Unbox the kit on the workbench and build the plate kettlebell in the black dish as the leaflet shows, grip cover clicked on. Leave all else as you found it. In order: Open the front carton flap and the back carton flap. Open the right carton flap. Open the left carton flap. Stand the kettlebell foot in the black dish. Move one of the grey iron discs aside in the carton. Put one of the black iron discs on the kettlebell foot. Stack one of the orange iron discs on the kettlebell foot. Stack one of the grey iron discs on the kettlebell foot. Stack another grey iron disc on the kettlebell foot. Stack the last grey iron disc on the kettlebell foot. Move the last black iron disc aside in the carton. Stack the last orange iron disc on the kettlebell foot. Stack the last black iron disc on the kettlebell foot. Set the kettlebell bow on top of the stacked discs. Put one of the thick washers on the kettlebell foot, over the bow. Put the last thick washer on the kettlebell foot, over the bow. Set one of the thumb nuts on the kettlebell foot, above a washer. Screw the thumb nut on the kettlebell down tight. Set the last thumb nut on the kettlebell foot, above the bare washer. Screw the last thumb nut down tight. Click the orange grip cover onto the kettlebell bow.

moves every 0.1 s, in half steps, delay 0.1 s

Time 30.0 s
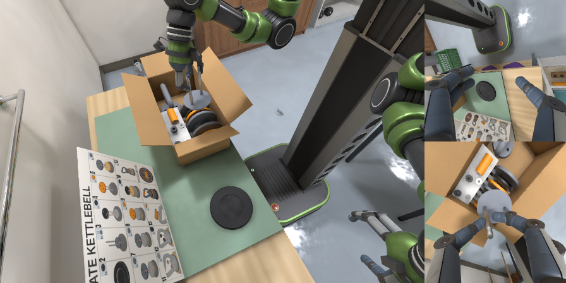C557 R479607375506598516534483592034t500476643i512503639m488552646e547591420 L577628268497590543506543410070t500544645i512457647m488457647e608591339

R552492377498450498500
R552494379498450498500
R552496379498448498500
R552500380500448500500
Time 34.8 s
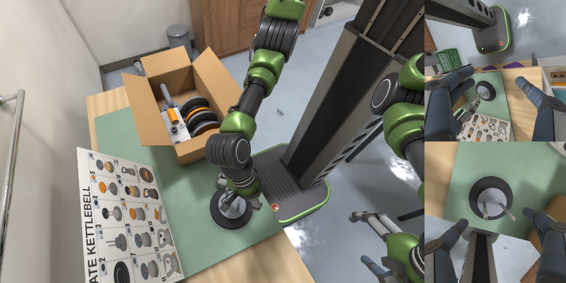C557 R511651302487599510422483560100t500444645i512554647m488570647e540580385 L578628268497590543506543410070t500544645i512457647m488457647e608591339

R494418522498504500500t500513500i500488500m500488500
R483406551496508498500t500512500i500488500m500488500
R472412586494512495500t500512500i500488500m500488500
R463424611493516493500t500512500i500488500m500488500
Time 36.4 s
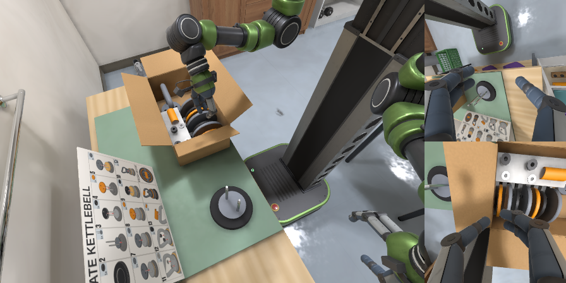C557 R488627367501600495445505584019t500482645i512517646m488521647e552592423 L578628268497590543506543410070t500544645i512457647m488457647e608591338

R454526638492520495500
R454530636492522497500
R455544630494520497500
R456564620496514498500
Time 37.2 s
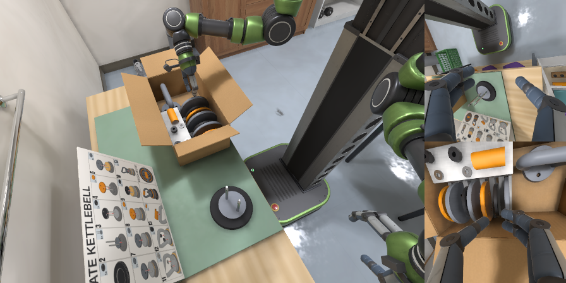C557 R473642407505599487461514591020t500481645i512518646m488518647e550592427 L578628268497590543506543410070t500544645i512457647m488457647e608591338

hold
hold
R502500500
hold
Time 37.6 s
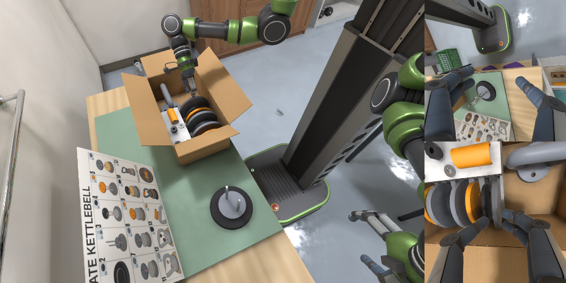C557 R471647411506599487461514591020t500481645i512518646m488518647e547591428 L578628268497590543506543410070t500544645i512457647m488457647e608591339

hold
hold
R502510496513500507500
R503520494527500513500
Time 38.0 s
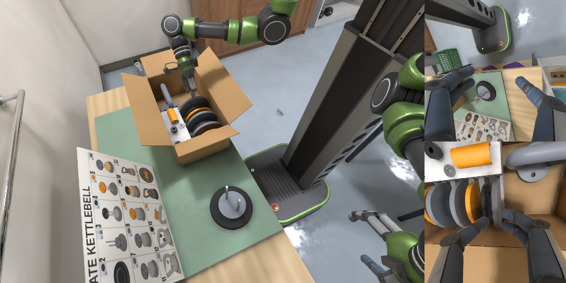C557 R471647411506599488461513591020t500481645i512518646m488518647e547591428 L578628268497590543506543410070t500544645i512457647m488457647e608591339

R503530490534500517500
R503532492534500517500
R503534494525500512500
R502532498
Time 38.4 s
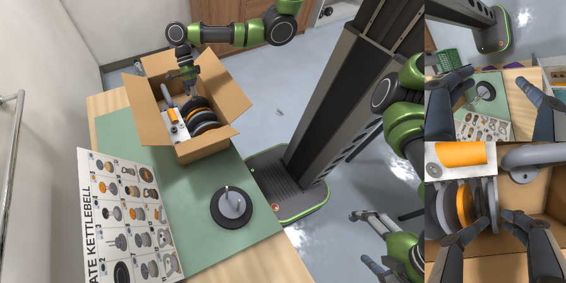C557 R471652410497600506460494592020t500481645i512518646m488518647e552592427 L578628268497590543506543410070t500544645i512457647m488457647e608591339

R502524500
hold
hold
hold
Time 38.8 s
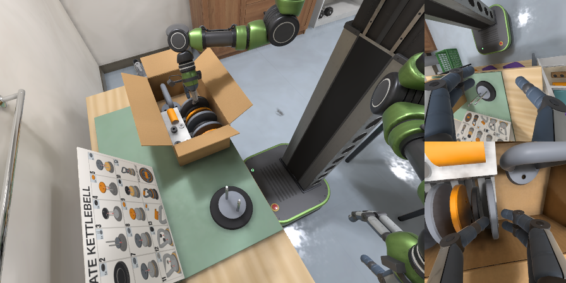C557 R471656410495599510461489591020t500481645i512518646m488518647e553592426 L577628268497590543506543410070t500544645i512457647m488457647e608591338

hold
Rt500505500i500495500m500495500
R502500498
Rt500505500m500495500
R502500498t500505500i500495500m500495500
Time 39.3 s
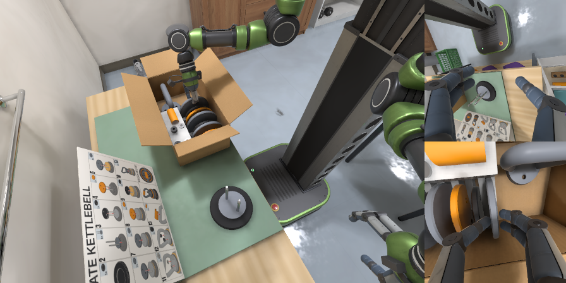C557 R471656410495599510461489591012t500485646i512514646m488514647e553592426 L578628268497590543506543410070t500544645i512457647m488457647e608591338

Rt500500499i500495500m500495500
Rt500499500i500498500m500499500
Rt500513494i500492496m500491496
Rt500526487i500484492m500483492
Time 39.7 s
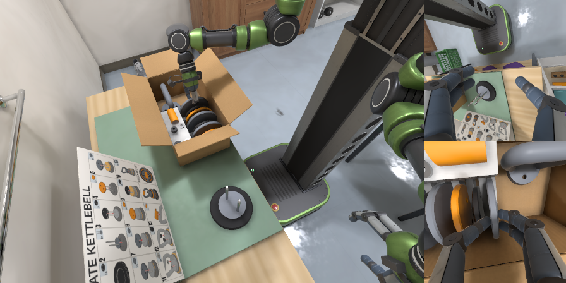C557 R471656410495599510461489591010t500485646i512512647m488512647e553592426 L578628268497590543506543410070t500544645i512457647m488457647e608591338

Rt500533480i500477487m500476487
Rt500530481
R502484500t500529482i500476488
R502458500m500476487
R500434502
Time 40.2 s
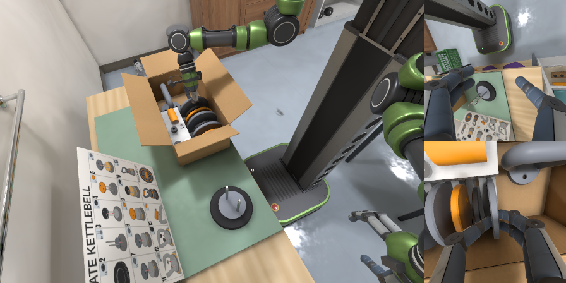C557 R472656410495599510461489591005t500489644i512511646m488511646e553592426 L578628268497590543506543410070t500544645i512457647m488457647e608591338

R498414504
R492414523500506500500
R481438550500514498500
R470464577500520498500
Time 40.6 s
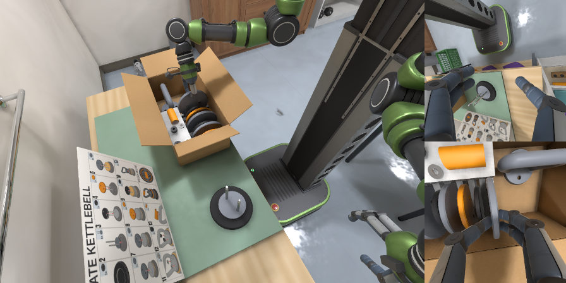C557 R471646411495599509461489592005t500489644i512511646m488511646e553592426 L577627268497590543506543410070t500544645i512457647m488457647e608591339

R463486593500524498500
R466506585500522500500
R476528564500516500500
R488548539
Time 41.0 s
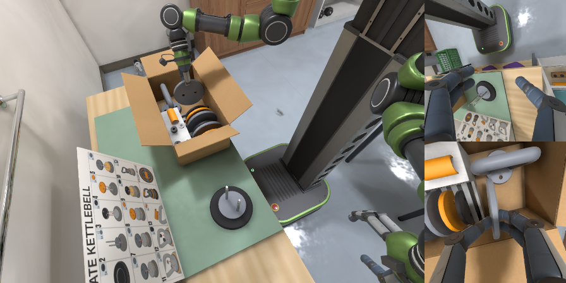C557 R465643424498600509472490596005t500489644i512511646m488511646e548591428 L577628268497590543506543410070t500544645i512457647m488457647e608591339

R496558518502504500500
R502554504
R502540500
R502520498
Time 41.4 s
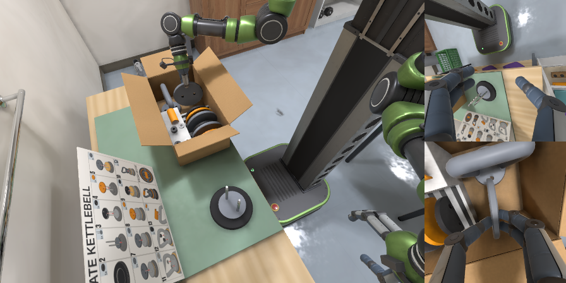C557 R463653429498599510476490597005t500489644i512511646m488511646e546591429 L577627268497590542506543410070t500544645i512457647m488457647e608591339

R502506498
hold
Rt500528483i500475486m500475486
hold
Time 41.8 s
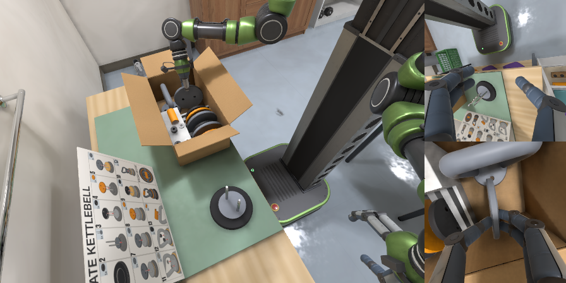C557 R463656429498599510476490597005t500489644i512511646m488511646e546591429 L578628268497590543506543410070t500544645i512457647m488457647e608591339

hold
R502500500t500515493i500487494m500487494
R502494500498500500500t500501500i500500501m500500501
R502474502488496497500t500499500i500502500m500501500
R502452502478492494500t500498500i500503500m500502500
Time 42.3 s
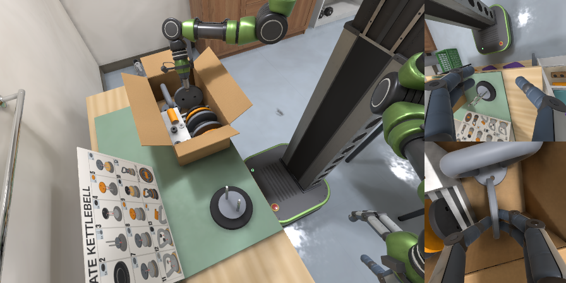C557 R464656429498599510476490597008t500487645i512513647m488512647e546591429 L578628268497590543506543410070t500544645i512457647m488457647e608591339

R505440494470492495500t500497499i500503499m500503499
R512442481468494495500t500492500i500508500m500509500
R522460462466496497500t500483501i500516500m500517500
R530478443466496497500t500479501i500521500m500521500
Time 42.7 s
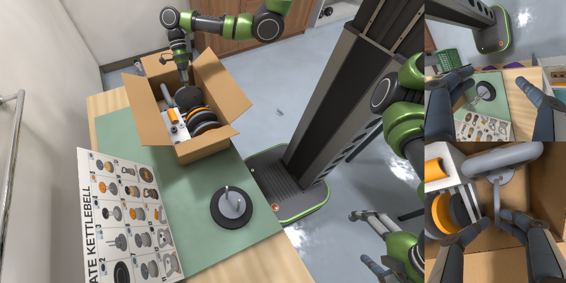C557 R464647427501600494472506596020t500481645i512518646m488518647e544591430 L577628268497590543506543410070t500544645i512457647m488457647e608591339

R537496429464494494500i500516500
R538508421467492493500
R533524427473486489500
R528538438479484488500
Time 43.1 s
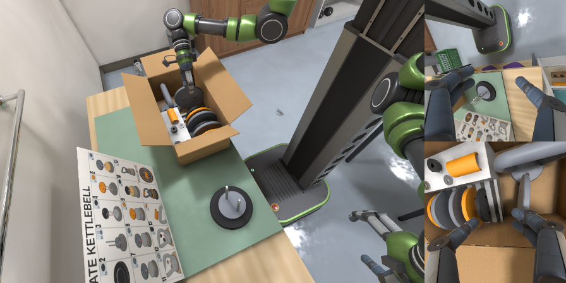C557 R470646415504597476469525592056t500463645i512536647m488536647e546591429 L578628268497590543506543410070t500544645i512457647m488457647e608591339

R518532460487486491500
R510520481
hold
R502500500500500500500
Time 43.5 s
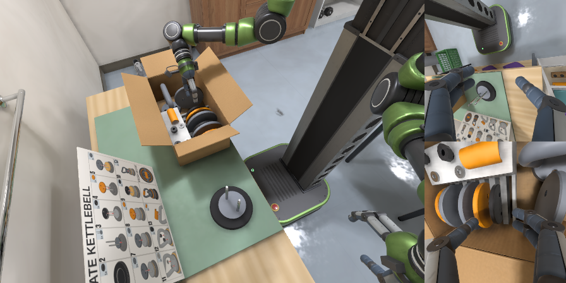C557 R472651408511594469464533588057t500462645i512537646m488537647e545591429 L577628268497590543506543410070t500544645i512457647m488457647e608591338

hold
R502498500
hold
Ri500485500m500485500
Ri500480497m500480497
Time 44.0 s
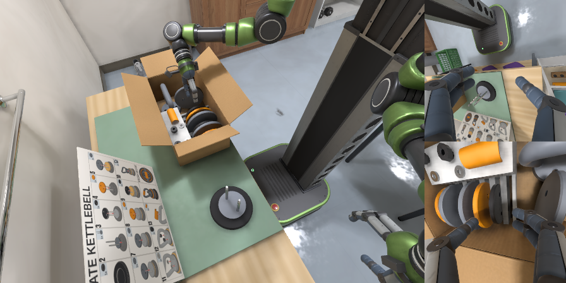C557 R473651408511595469465533588057t500462645i512537646m488537647e545591429 L578628268497590543506543410070t500544645i512457647m488457647e608591339

Ri500478494m500478494
Ri500478492m500478492
Ri500480491m500480491
Ri500481489m500481489
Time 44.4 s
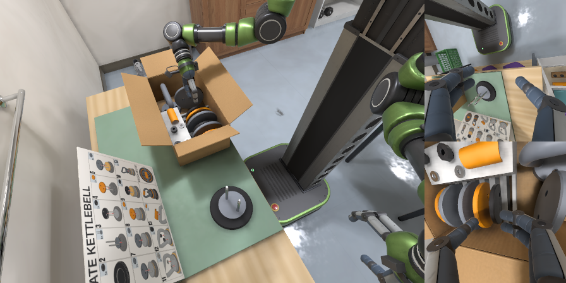C557 R473651408511595469465533588033t500462645i512513641m488513641e545591429 L578628268497590543506543410070t500544645i512457647m488457647e608591338

Ri500482488m500482488
Ri500483486m500483486
Ri500488488m500488488
Ri500493490m500493490
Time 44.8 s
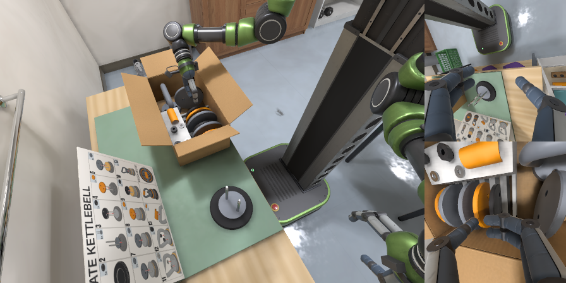C557 R473651408511595469465533588010t500462645i512489627m488490627e545591429 L578628268497590543506543410070t500544645i512457647m488457647e608591339

hold
hold
R502532502498496498500m500499499
R502562502498494498500
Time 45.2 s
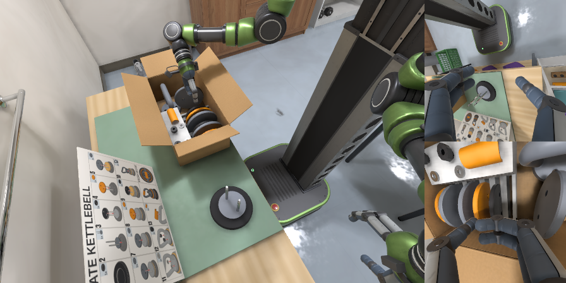C557 R473651408511595469465533588003t500462645i512483618m488483618e545591429 L578628268497590543506543410070t500544645i512457647m488457647e608591339

R502580502498494496500
R502576502
R500566500
R502558500
